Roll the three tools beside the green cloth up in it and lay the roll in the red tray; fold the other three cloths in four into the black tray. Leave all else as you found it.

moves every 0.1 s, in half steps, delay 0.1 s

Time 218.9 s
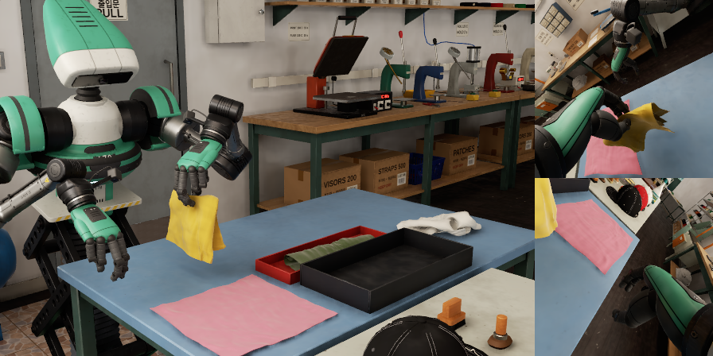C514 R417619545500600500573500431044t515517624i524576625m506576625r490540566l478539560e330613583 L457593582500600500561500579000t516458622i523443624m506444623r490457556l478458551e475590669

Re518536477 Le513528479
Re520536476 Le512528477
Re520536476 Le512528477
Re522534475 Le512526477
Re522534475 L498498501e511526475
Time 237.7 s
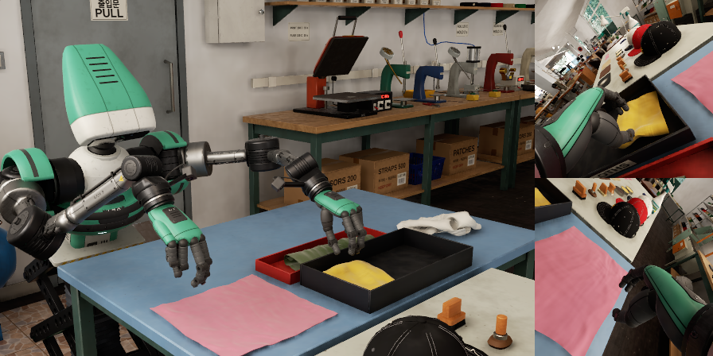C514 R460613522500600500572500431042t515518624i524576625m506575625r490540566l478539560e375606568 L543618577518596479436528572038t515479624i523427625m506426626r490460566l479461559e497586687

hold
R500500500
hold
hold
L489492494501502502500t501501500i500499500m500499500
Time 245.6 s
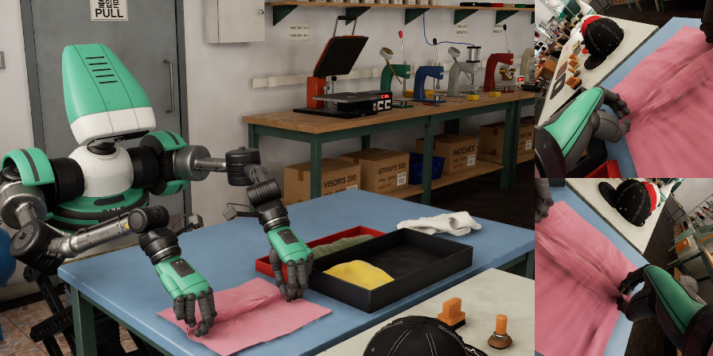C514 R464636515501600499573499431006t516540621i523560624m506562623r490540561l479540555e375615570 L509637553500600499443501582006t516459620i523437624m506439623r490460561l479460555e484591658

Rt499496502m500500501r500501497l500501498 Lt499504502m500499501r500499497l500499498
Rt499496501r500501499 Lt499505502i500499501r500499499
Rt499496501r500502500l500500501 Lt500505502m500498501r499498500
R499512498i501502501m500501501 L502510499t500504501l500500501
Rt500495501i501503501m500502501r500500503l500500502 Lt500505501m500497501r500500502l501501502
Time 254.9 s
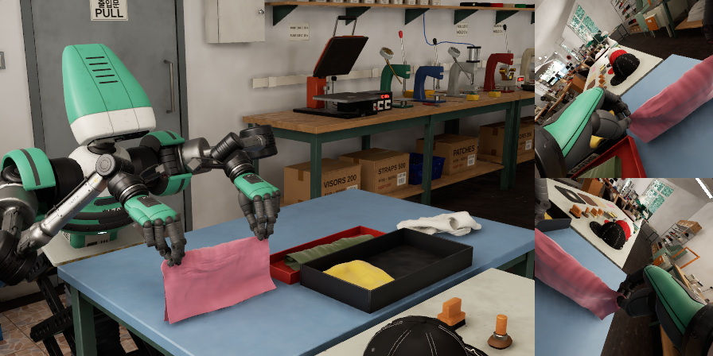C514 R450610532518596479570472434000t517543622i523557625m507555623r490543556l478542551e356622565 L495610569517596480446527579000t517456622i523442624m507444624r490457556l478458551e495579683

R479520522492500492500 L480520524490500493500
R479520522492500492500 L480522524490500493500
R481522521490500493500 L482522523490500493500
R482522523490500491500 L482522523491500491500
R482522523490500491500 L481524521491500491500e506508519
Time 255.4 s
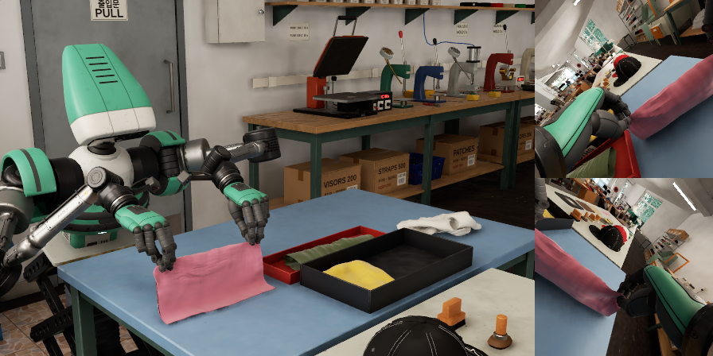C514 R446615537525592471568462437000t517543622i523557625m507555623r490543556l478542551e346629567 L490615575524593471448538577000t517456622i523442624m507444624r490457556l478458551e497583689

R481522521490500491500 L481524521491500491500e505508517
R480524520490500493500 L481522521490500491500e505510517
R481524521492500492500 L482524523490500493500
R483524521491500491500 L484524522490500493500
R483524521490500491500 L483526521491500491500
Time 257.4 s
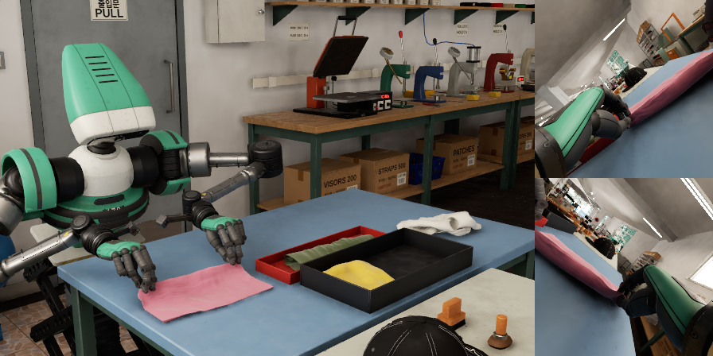C514 R435632550542577451558436449000t517543622i523557625m507555623r490543556l478542551e320640578 L479632588541577451458564565000t517456622i523442624m507444624r490457556l478458551e500593695

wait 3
Rt500507497m499497499r500499501l500500501 Lt499494498i499504499l500500501
R500496500501500502500t499500499i500498499m499500500r500498503l500500503 L498498501t498501500i500501500m499500500r500500503
R499494503t498490501i501504500m500506501r500499505l501498506 L498496501t498511502i500497501m500495501r500504506l501502504
R499494503t498490502i501504501m500506502r500498506l501498507 L499494503t498512502i501497501r500504507l501503507
R496496502t499486502i501509501m501510501r500499504 L499494503503500501500t499515502i501493501m500491501r500502506l501502506
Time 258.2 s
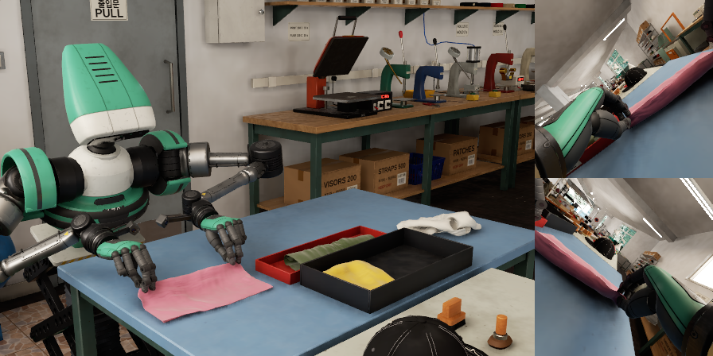C514 R435631550542577451558436449005t516538623i523558624m506558624r490542560l478540555e320639578 L479631588541577451458564565005t516461623i523440625m506441624r490459560l478460554e500593695

R496494500503500501500t500494501i500504501m500504501l501499503 L500494504t499506501i500498501m500497501r500500504
R495494502t500493500i500507500m500506500r500500502l500500501 L498492505t500507500i500494500m500493500l500500502
R495492504502500504500t500498500i500502500m500502500r500500502l500500501 L499492507501500502500t500502500i500498500m500498500
R492490506502500504500t500494500i500506500m500506500r500500502 L498490510503500503500t500506500i500493500m500494500
R487486506503500503500t500498500i500502500m500502500r500500502 L497486512503500503500t500502500i500498500m500499500
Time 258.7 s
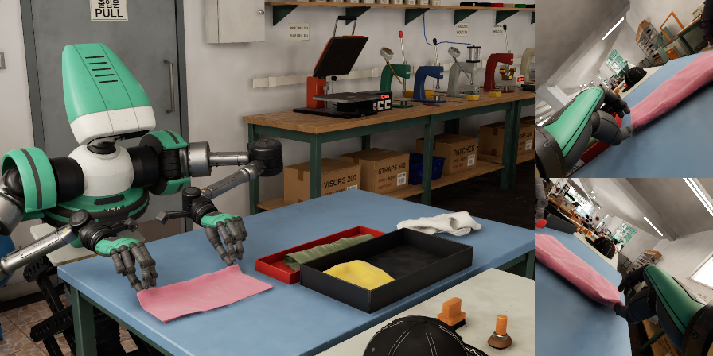C514 R434630551540578453559438448024t515527624i524567625m506567625r490541564l478539559e320638577 L479630589540578452458562566024t515473624i524434626m506433625r490460566l478461559e500592697

R485480505506500504500t500494500i500506500m500506500 L498480514504500505500t500506500i500494500m500494500
R484474503507500506500t500497500i500502500m500502500 L498474516507500506500t500502500i500499500m500498500
R486464502510500509500t500494500i500505500m500506500 L500464515510500509500t500506500i500494500m500494500
R490460502510500509500 L501460513510500509500
R495472502507500506500i500503500m500503500 L499472507507500506500
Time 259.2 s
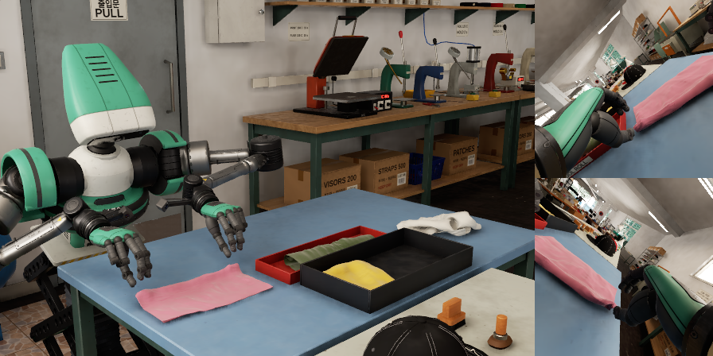C514 R430623552536583458561445444038t515521624i524573625m506574625r490541566l478539560e322634574 L478623593536583457454555570037t515479624i524427626m506427625r490460566l478461559e500588701

R498490501503500503500
L500500500
hold
L500498500
hold
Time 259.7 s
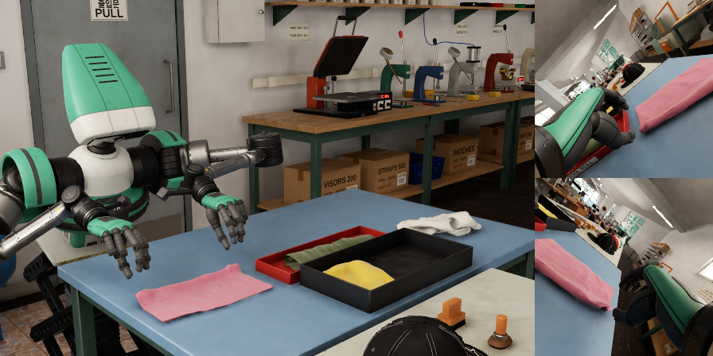C514 R429621552535585460563447443041t515519624i524575625m506575625r490541566l478539560e323634573 L478621593534585459453553571042t515481624i524425626m506425625r490460566l478461559e500588701

R500498500t500499500i500501500m500501500 L499496498503502501500t500504500i500496500m500496500
R498496496501500502500 L501494497505504502500
R499492492504500505500 L502488495510506502500
R497490488507500506500 L502484490512508503500e499478503
R497488484510500507500 L502478486515512504500
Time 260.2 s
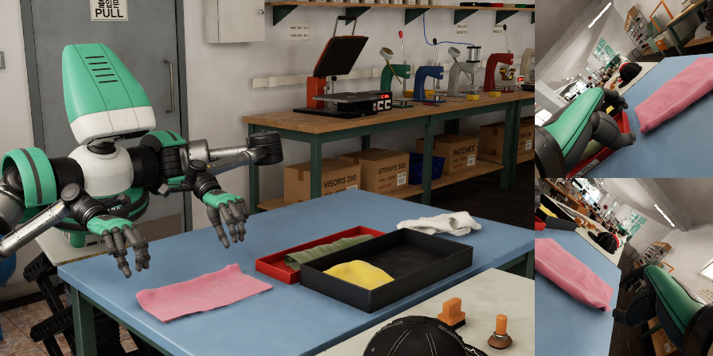C514 R429620550533587462564450441043t515518624i524576625m506576625r490541566l478539560e324633572 L478619592531588463455548576049t515485624i524421626m506421625r490460566l478461559e499585701

R497486479510500509500 L504476483520516506500
R498482477511500510500 L504472479520520506500
R499484474511500510500 L503474477523522507500
R500486470514500511500 L502478475520524506500t500502500i500499500m500499500
R499488468514500511500 L501484473520526506500
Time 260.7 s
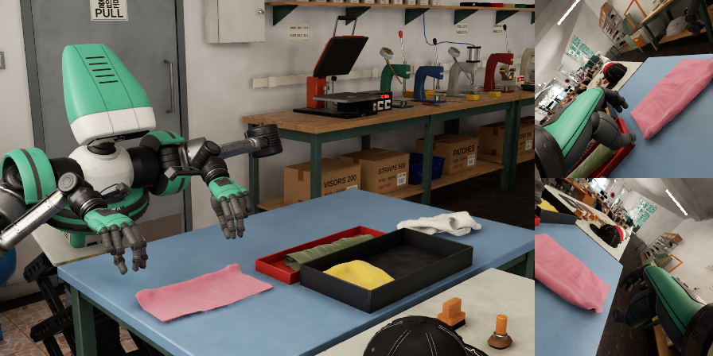C514 R428617544524593471568462437043t515518624i524576625m506576625r490541566l478539560e329629568 L479614587521595476468529590050t515485624i524421626m506421625r490460566l478461559e498580699

R501490467513498510500 L501490473518526505500
R501494467511500510500 L500494471515526504500
R503496466511500510500 L499498472513528505500
R504498465512500512500 L498500470513528505500
R505500463511500510500 L499500468513528505500e492498462
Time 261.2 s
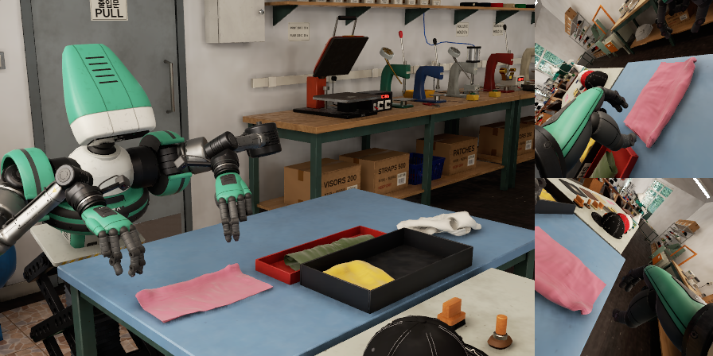C514 R429615536515597482571477434043t515518624i524576625m506576625r490541566l478539560e336625566 L479613580511598487489514598052t514487624i524420626m506420625r490460566l478461559e497579691

R504500459511500510500 L497500464513530505500e490498457
R506502458513500510500 L495500463511530506500e488502453
R509502457513500510500 L495502463511532504500
R510502458510500509500 L495502463509532505500
R510504458509500509500 L495504463509530505500
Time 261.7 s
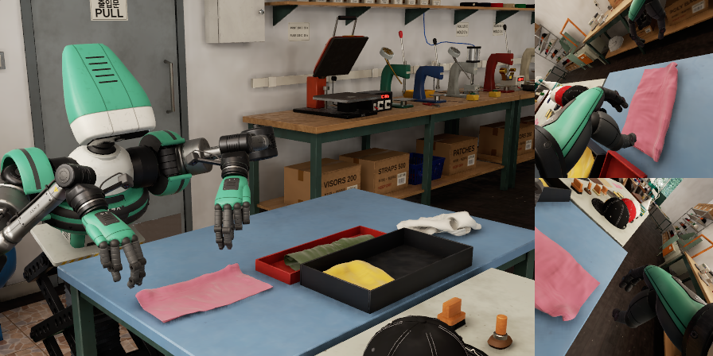C514 R430616525506600493572491432043t515518624i524576625m506576625r490541566l478539560e344620564 L477613571504600496517503599052t514487624i524420626m506420625r490460566l478461559e494580679

R509506461508500508500 L494504467506526504500
R509506466507500506500 L494504472503522503500
R506504473506500504500 L495502478503518503500
R505502481503500503500 L495502485503514501500
R501502488502500504500 L496502491501510502500
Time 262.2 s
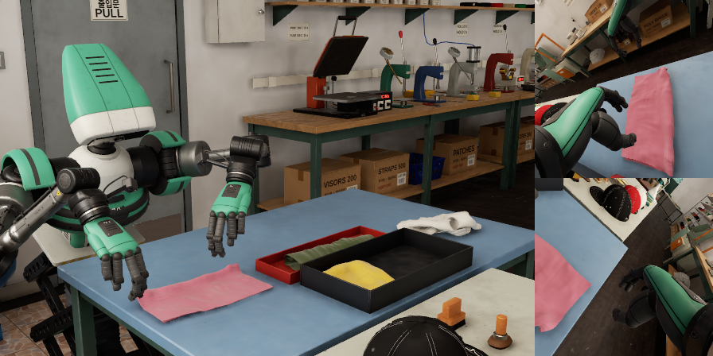C514 R432618517501600500573499432043t515518624i524576625m506576625r490541566l478539560e350616563 L476614564500600500535499594052t514487624i524420626m506420625r490460566l478461559e489583668

L498500496
R500498500
hold
hold
L497500497499506498500i500499500m500499500
L490502493499514498500
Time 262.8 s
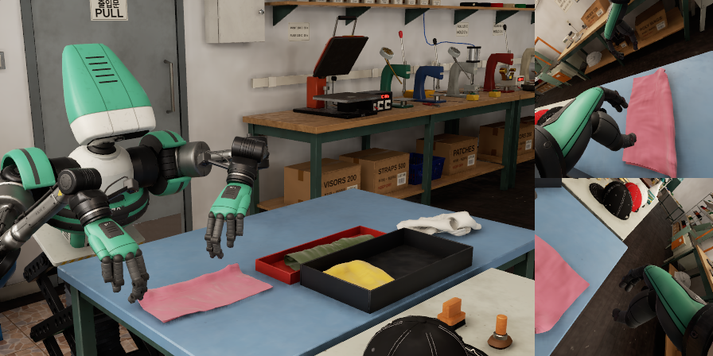C514 R432618517500600500573500432043t515518624i524576625m506576625r490541566l478539560e351616563 L475615564500600500537500593052t514487624i524420626m506420625r490460566l478461559e489584667

L484508488500524500500
L478514486500532500500
L476522486498534501500
L477528488497534499500
L479536487499530498500e478514470
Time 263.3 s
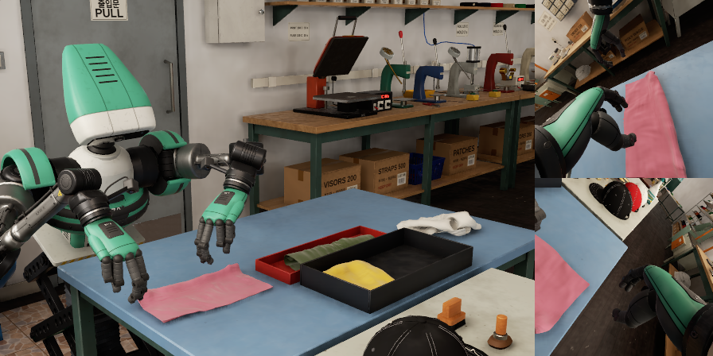C514 R432618517500600500573500431043t515518624i524576625m506576625r490541566l478539560e351616563 L471618560500600500559500581053t514487624i524419626m506419625r490460566l478461559e484588659

L480540489500528500500
L483546490500526500500
L483554492500524500500
L486552493500518500500
L489542496500512500500
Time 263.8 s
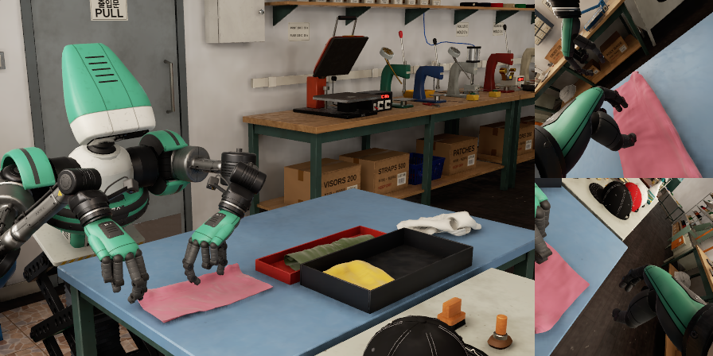C514 R432618517500600500573500431043t515518624i524576625m506576625r490541566l478539560e350616563 L466630558500600500576500565053t514487624i524419626m506419625r490460566l478461559e479594653

L497522499
hold
hold
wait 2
L498502501
L498504501
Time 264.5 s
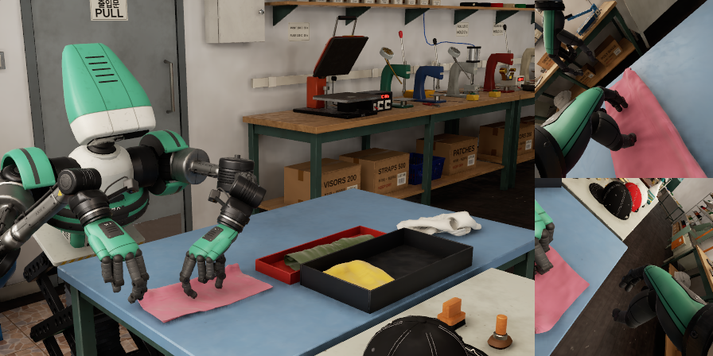C514 R432618517500600500573500431043t515518624i524576625m506576625r490541566l478539560e350616563 L465634557500600500579500562053t514487624i524419626m506419625r490460566l478461559e479596652

L500506500
L500506500
L498506501
L499506503
L501508502
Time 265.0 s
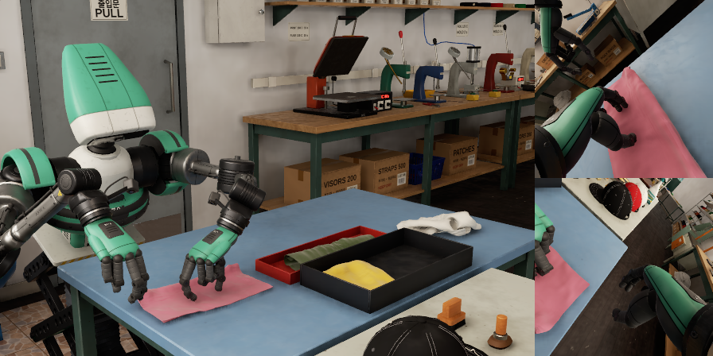C514 R432618517500600500573500431043t515518624i524576625m506576625r490541566l478539560e350616563 L465636557500600500579500562053t514487624i524419626m506419625r490460566l478461559e479596652

L500508500
Lt501501500
hold
hold
Lt501497500i500501500m500501500
Lt501491500i500504500m500504500r500499499l501500499
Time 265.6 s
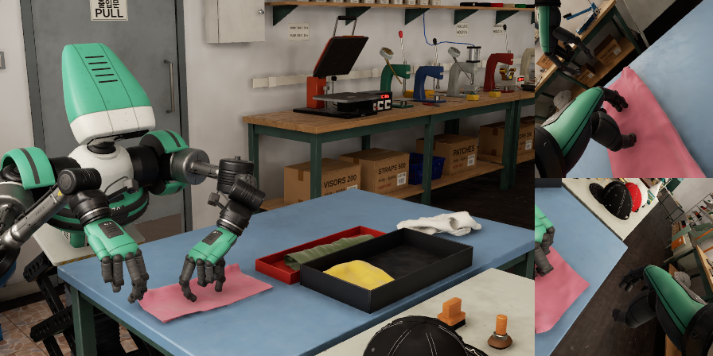C514 R432618517500600500573500431043t515518624i524576625m506576625r490541566l478539560e350616563 L465636557501600500579500562053t514487624i524419626m506419625r490460566l478461559e479597652

Lt502485498i499507499m500507498r500500497l501500497
Lt502483498i499508499m500508498
Lt501486498i499508499m500507499r500500497l501500497
Lt500495500i500505500r500500497l501499497
L503508501t500500501m500501501r500500498l500500499
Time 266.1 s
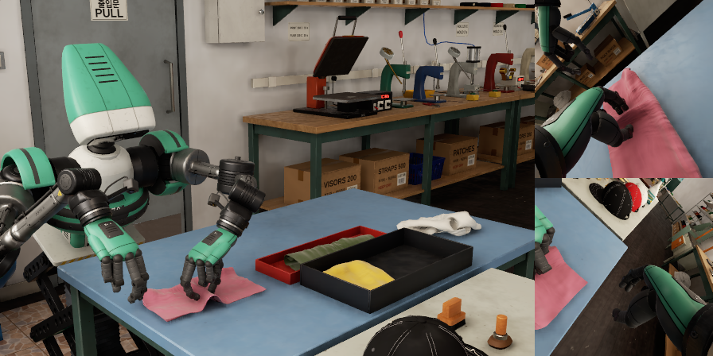C514 R432618517500600500573500431043t515518624i524576625m506576625r490541566l478539560e350616563 L465637557500600500579500562026t516469622i523428625m506429624r490460562l479461555e479597652

Lt499506501i501500500m500498501r500500501l500500501
Lt499510501i501497500m500496501r500499504l500501503
Lt499512502i500497501m500496501r500500504l500500502
Lt499512502i500497501m500496501r500499503l500500502
Lt500511502i500497501r500500502l500500502
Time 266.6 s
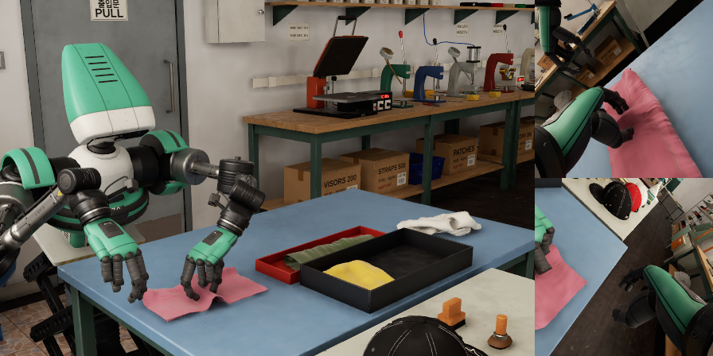C514 R432618517500600500573500431043t515518624i524576625m506576625r490541566l478539560e350616563 L465636557500600499579500562036t515477624i523426625m506425625r490460565l479461558e479597652

Lt500508501i501500500m500500501
Li500501500m500502500
Lt500501500i500501500m500501500
L503508501t501493499i499504499m500503499r500500499
Lt501487498i499506499m500505498r500500497l501499498
Lt501484497i499508499m500507498
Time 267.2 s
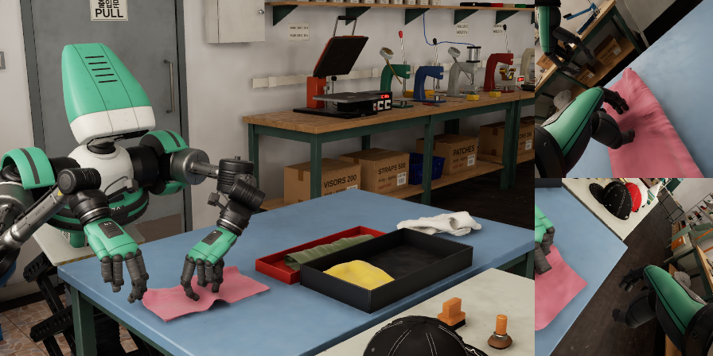C514 R432618517500600500573500432043t515518624i524576625m506576625r490541566l478539560e351616563 L465636557501600500579500562032t515476623i523428625m506428624r490460565l479461559e479597652

Lt501487498i500506499r500500497l501500497
Lt501491498i500506499m500505499r500500497l500500498
L501508502t500494499i500505499m500504500r500500497l500500498
Lt500496499i500505500m500504500r500500497l500500498
Lt500499500i500503500r500500497l500499498
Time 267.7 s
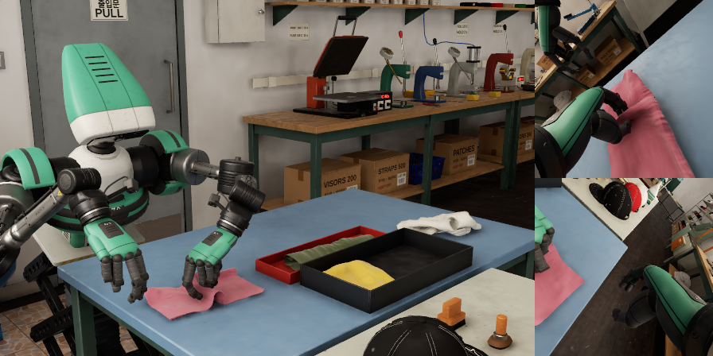C514 R432618517500600500573500431043t515518624i524576625m506576625r490541566l478539560e350616563 L465637557500600499579500562010t516461621i523436624m506436623r490460560l479460555e479597652

L502508499t500502502i500501501m500500501l500499498
Lt500503502m500500501r500499498l500499498
Lt500504502
Lt500499500i500502500m500502500l500499499
Lt500501500i500501500m500501500r499498499
L503510501t500496499i500503500m500503500
Lt500492498i500505499m500504499
Lt501491497m499505498
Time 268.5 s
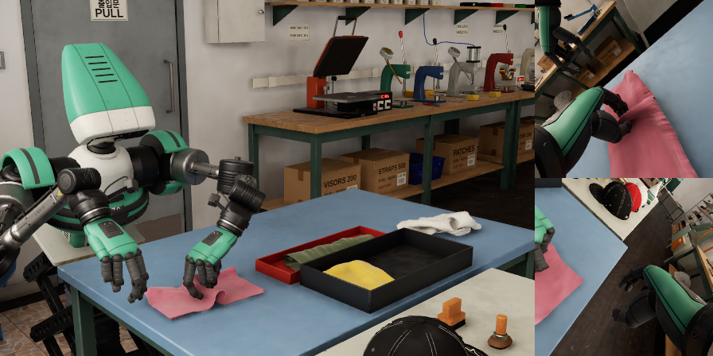C514 R432618517500600500573500431043t515518624i524576625m506576625r490541566l478539560e350616563 L465637557500600499579501562009t516462622i523438624m506438624r490458557l478459552e479597652

L503508501t501492498i499505499m499505499r500499499l500500499
Lt501493498i499505499
Lm500504499
Lt501493498i500505499m500504499
hold
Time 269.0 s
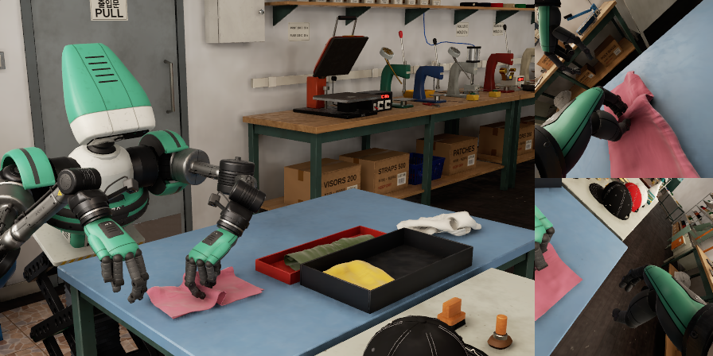C514 R432618517500600500573500431043t515518624i524576625m506576625r490541566l478539560e350616563 L465637557500600499579500562002t516459622i523442624m506442624r490457556l478459551e479597652

L500510500
Lt501492498i499505499m500504499
Lt501492497
L503508501t501491497
Li499506498m500505498
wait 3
L500506500
L500500500
L500492500
L502482499
L500472500
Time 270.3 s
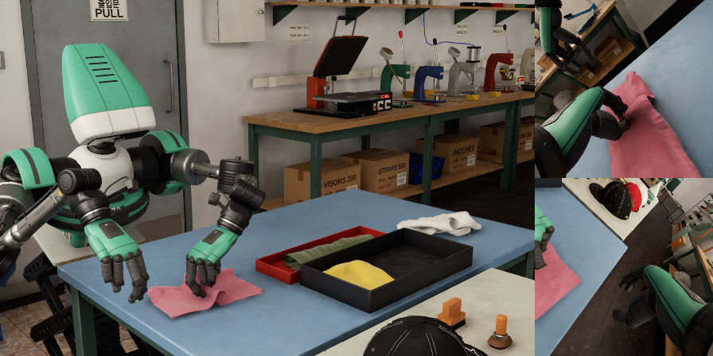C514 R432618517500600500573500431043t515518624i524576625m506576625r490541566l478539560e351616563 L465635557500600500579500562001t515459622i523443624m506443624r490457556l478459551e479596652

L498468501
L498466501
L501468502
L501468502
L500468500
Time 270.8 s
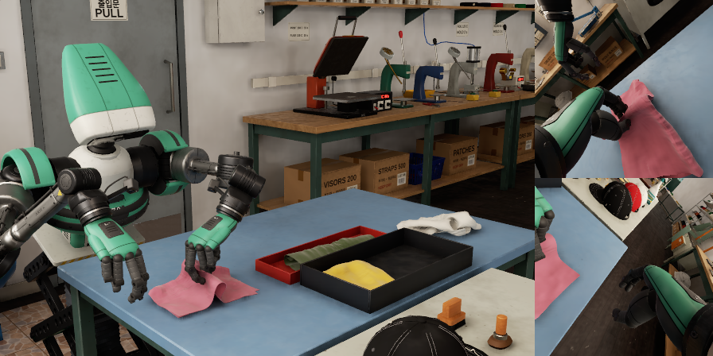C514 R432618517500600500573500431043t515518624i524576625m506576625r490541566l478539560e350616563 L465627557500600500579500562001t515459622i523443624m506443624r490457556l478459551e478593652

L500466500
L500468500
L500466500
L500468500
L501472502
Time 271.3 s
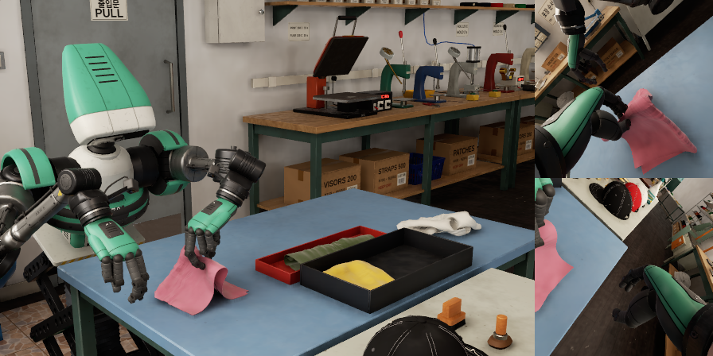C514 R432618517500600500573500431043t515518624i524576625m506576625r490541566l478539560e350616563 L465618557500600500579500562001t515459622i523443624m506443624r490457556l478459551e476588650

L501476502
L498480501
L498486501
hold
L500498500
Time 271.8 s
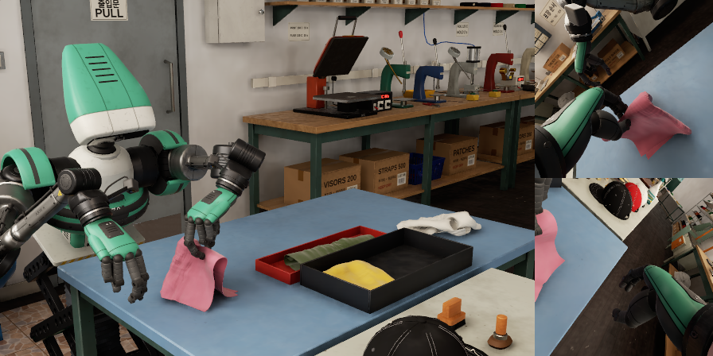C514 R432618517500600500573500431043t515518624i524576625m506576625r490541566l478539560e350616563 L465614557500600500579500562001t515459622i523443624m506443624r490457556l478459551e475586650

hold
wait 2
L500492500
L500484500
L498478501
L499474503
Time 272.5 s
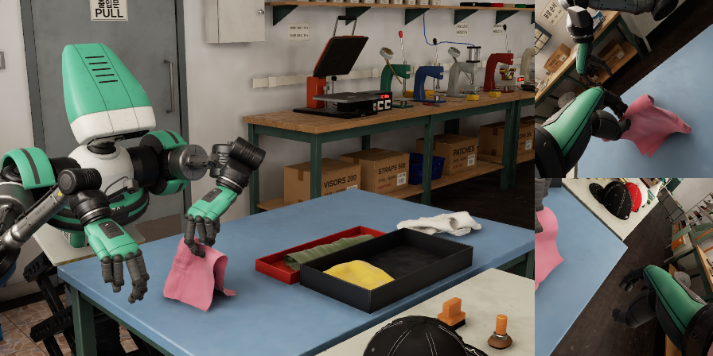C514 R432618517500600500573500431043t515518624i524576625m506576625r490541566l478539560e350616563 L465612557500600500579500562001t515459622i523443624m506443624r490457556l478459551e474585649

L501470502
L500468500503498501500
L500466500
L501464502500496500500
L502464504500494500500
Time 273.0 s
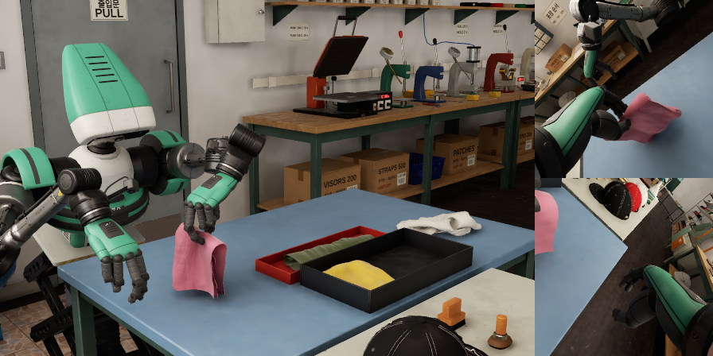C514 R432618517500600500573500431043t515518624i524576625m506576625r490541566l478539560e350616563 L465605557500600501578500563001t515459622i523443624m506443624r490457556l478459551e470580647

L503466503500494500500
L508468503499492498500
L512468503497486499500e512480512
L520466506497480499500e521480523
L527466508497476499500
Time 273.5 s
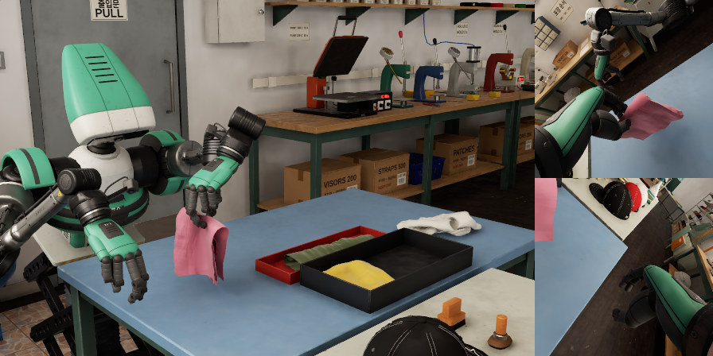C514 R432618517500600500573500431043t515518624i524576625m506576625r490541566l478539560e351616563 L468596558500600500572500570001t515459622i523443624m506443624r490457556l478459551e471576649

L534470509495472498500
L540472511495470498500
L542478512494468496500
L542482512494470496500
L542488512494472496500
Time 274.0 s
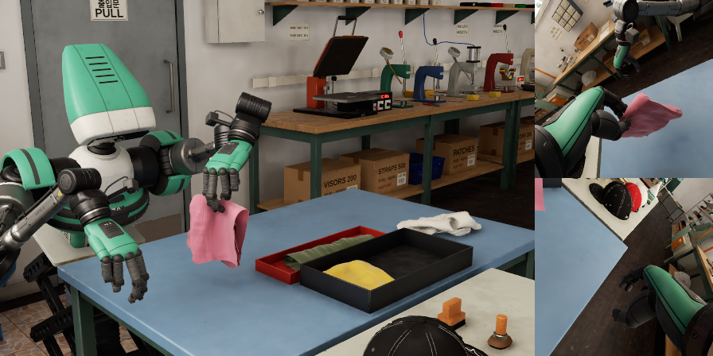C514 R432618517500600500573500432043t515518624i524576625m506576625r490541566l478539560e351616563 L477589560504600496551502586001t515459622i523443624m506443624r490457556l478459551e479574658

L542492512492474497500
L541494515492474497500
L545494517492474497500
L547494518490474498500e527492547
L547496518489474496500e525496546
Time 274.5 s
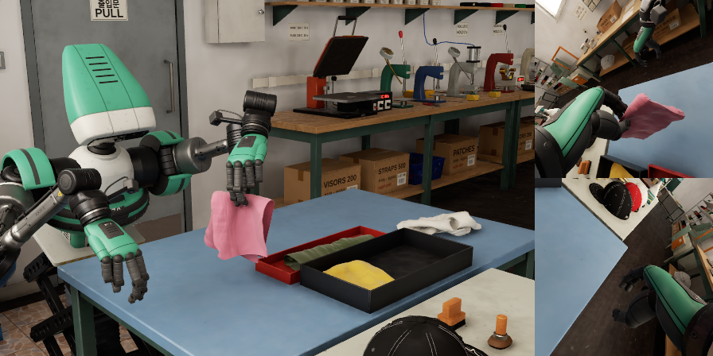C514 R432618517500600500573500431043t515518624i524576625m506576625r490541566l478539560e351616563 L489588564508599490530507595001t515459622i523443624m506443624r490457556l478459551e487573669

L548496520489474496500e524500544
L550496519488476497500
L553496520488476497500
L548498520488478497500
L532498512492486497500
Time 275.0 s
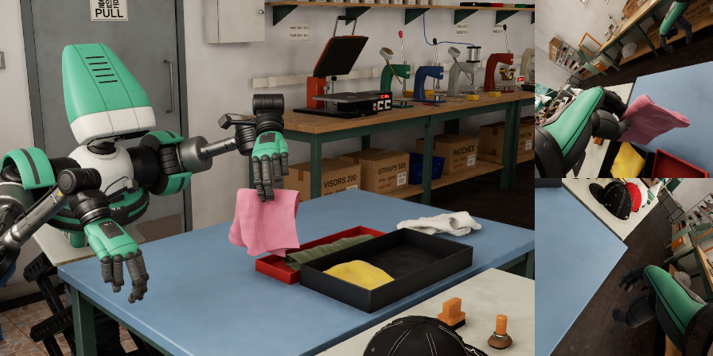C514 R432618517500600500573500431043t515518624i524576625m506576625r490541566l478539560e351616563 L502587568514597482508517598001t515459622i523443624m506443624r490457556l478459551e492574679

hold
hold
hold
hold
hold
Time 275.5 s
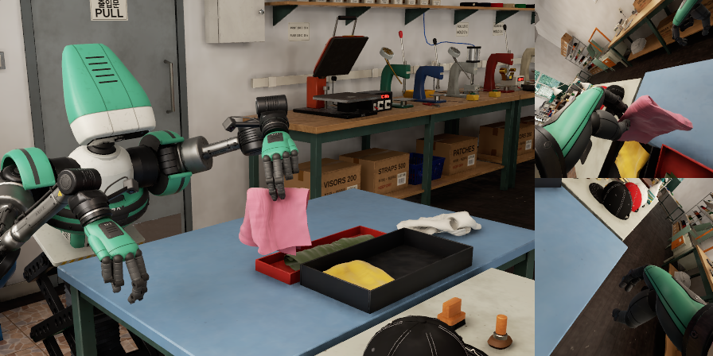C514 R432618517500600500573500431043t515518624i524576625m506576625r490541566l478539560e351616563 L505587569516597481504519598001t514459622i523443624m506443624r490457556l478459551e493575680

L521498508496490500500
L543498514490482498500
L558498518488478497500
L557500516486478498500e511502530
L559500515486478498500
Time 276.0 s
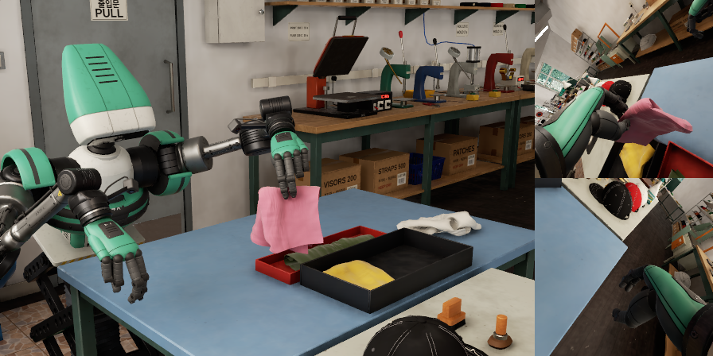C514 R432618517500600500573500432043t515518624i524576625m506576625r490541566l478539560e351616563 L514587572520595476493525596001t514459622i523443624m506443624r490457556l478459551e495576686

L561500515486478498500
L563502514485478500500
L565502513484480498500
L567502514484480498500
L568502511484480498500
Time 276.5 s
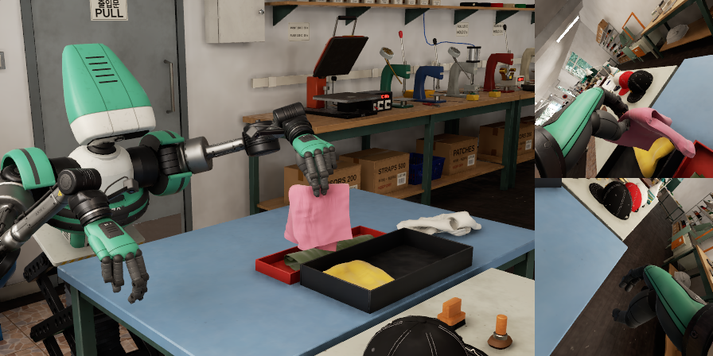C514 R432618517500600500573500431043t515518624i524576625m506576625r490541566l478539560e351616563 L531587575527591468476538589001t514459622i523443624m506443624r490457556l478459551e497579692

L570502511484480498500e504508509
L569502509484482498500e502508510
L567502508483484496500e502506505
L566504506483486496500
L565502504483486496500
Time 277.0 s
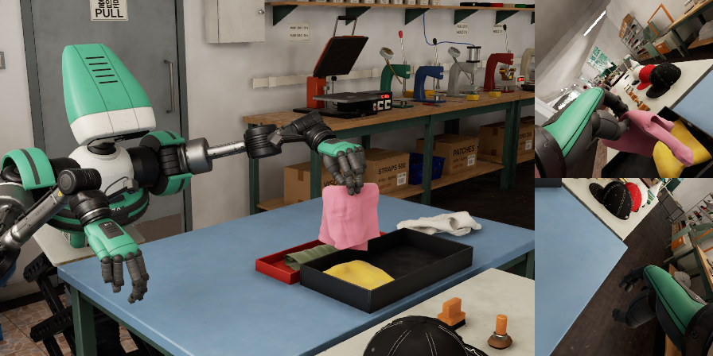C514 R432618517500600500573500431043t515518624i524576625m506576625r490541566l478539560e351616563 L549588577534585460463551578001t514459622i523443624m506443624r490457556l478459551e498581693

L565506504484486498500
L564506500486488498500
L560510498487490495500
L556510497487492495500
L554510498488492497500
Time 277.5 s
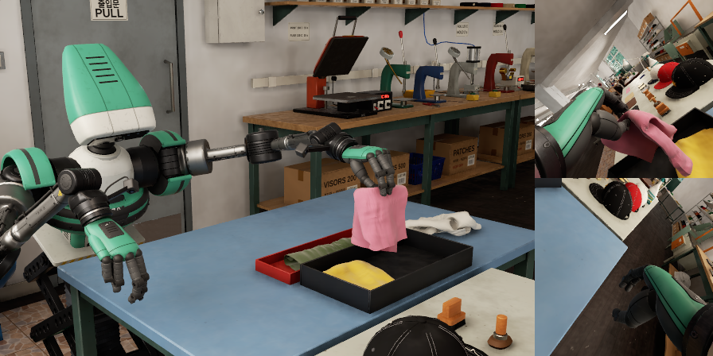C514 R432618517500600500573500431043t515518624i524576625m506576625r490541566l478539560e351616563 L565589577540579453457561567001t514458622i523443624m506443624r490457556l478459551e498585689

L549508496488492497500
L544508496488492497500
L540508496490494498500
L540508496492494497500
L535506495492496497500
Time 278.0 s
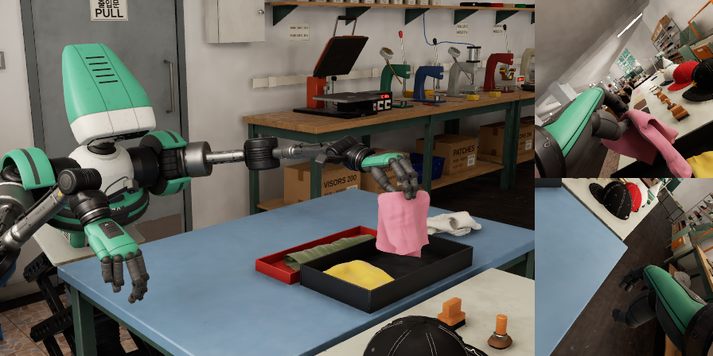C514 R432618517500600500573500431043t515518624i524576625m506576625r490541566l478539560e351616563 L577592576544573448455568558001t514458622i523443624m506443624r490457556l478459551e496588681

L531506495492496497500
L527504497493496499500
L523504497495496498500
L519504498497498497500
L514504498497498497500
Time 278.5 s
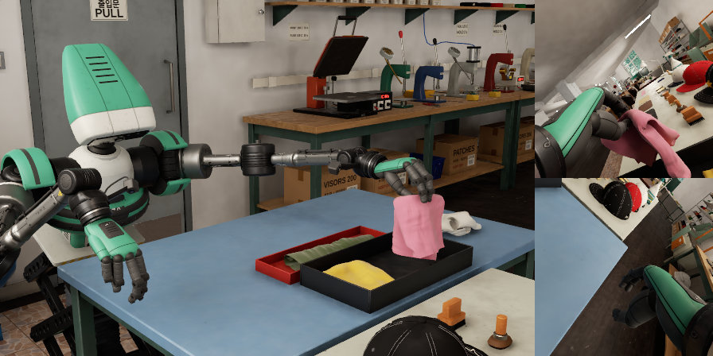C514 R432618517500600500573500431043t515518624i524576625m506576625r490541566l478539560e351616563 L584593575547569446455572553001t514458622i523443624m506443624r490457556l478459551e493590673

L508502499
hold
hold
L501498502
hold
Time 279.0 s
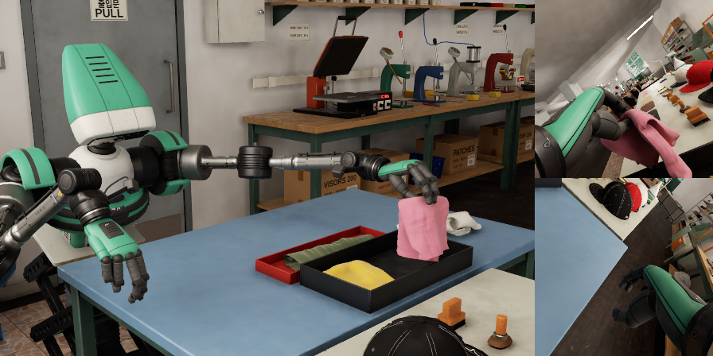C514 R432618517500600500573500431043t515518624i524576625m506576625r490541566l478539560e351616563 L586594574548568445455573552001t514458622i523443624m506442624r490457556l478459551e492591670

hold
hold
hold
hold
hold
